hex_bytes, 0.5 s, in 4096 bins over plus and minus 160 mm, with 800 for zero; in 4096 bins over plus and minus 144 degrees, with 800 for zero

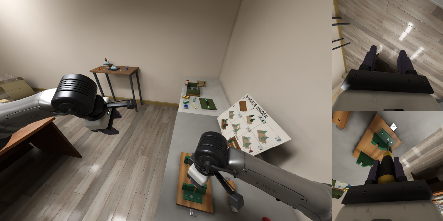R 118 428 168, 0 100 1, -74 1 -68, 31. L -192 284 296, 8 91 40, 4 40 -92, 52. Base. Head 29 37. Camera 653, 0 60 80, 100 0 0

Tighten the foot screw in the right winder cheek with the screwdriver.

7F07FE89C800800800FFF800800800800800800726800800800800800
